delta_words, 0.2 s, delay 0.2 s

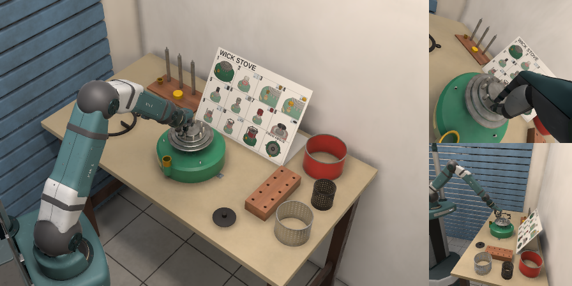R -104 1257 1329, 3 100 5, 48 -6 88, 0, tips 15 37 124, 16 54 126, 6 44 64. Base. Camera 1427, 0 70 71, 100 0 0

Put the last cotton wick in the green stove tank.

R down 6 near 1 tipaway 0 open 3t500495500i499505500m500500500
